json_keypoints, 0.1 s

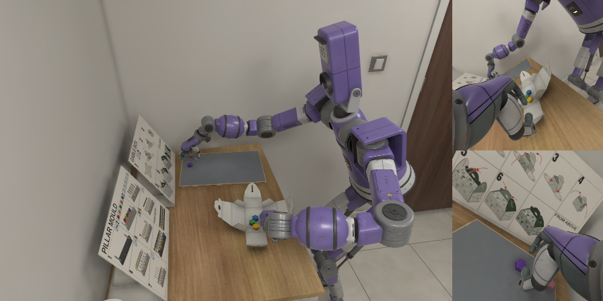R 703 -332 42, 0 0 -100, 100 -8 0, 20, tips 17 23 106, 17 72 108, 6 43 74, -10 40 66. L 435 280 117, -1 -14 -99, 4 99 -14, 10, tips 18 -29 106, 18 -65 108, 6 -43 74, -10 -40 66. Base. Camera 669 1012 948, -10 -84 -54, -99 13 -3
{"right": {"points": [702.7, -332.5, 162.3, 683.2, -330.8, 42.3, 722.9, -334.1, 42.4], "thumb": [17.0, 22.6, 106.3], "index": [16.7, 71.5, 107.6], "middle": [6.5, 43.5, 74.2], "ring": [-9.8, 40.1, 65.8]}, "left": {"points": [436.1, 297.3, 235.9, 435.9, 295.0, 115.0, 434.9, 265.1, 119.4], "thumb": [17.7, -29.0, 106.4], "index": [17.6, -65.2, 107.7], "middle": [6.4, -43.3, 74.1], "ring": [-9.9, -40.2, 65.9]}, "base": [0.0, 0.0, 0.000]}

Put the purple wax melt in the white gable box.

{"right": {"points": [702.7, -332.6, 141.3, 683.3, -330.8, 21.3, 722.8, -334.1, 21.4], "thumb": [16.6, 22.6, 106.3], "index": [16.4, 71.6, 107.6], "middle": [6.5, 43.5, 74.3], "ring": [-9.8, 40.0, 65.6]}, "left": {"points": [436.1, 297.3, 235.9, 435.9, 295.1, 114.9, 434.8, 264.9, 119.3], "thumb": [17.8, -28.9, 106.4], "index": [17.5, -65.0, 107.6], "middle": [6.4, -43.4, 74.3], "ring": [-9.9, -40.2, 66.0]}, "base": [-0.1, 0.0, 0.000]}
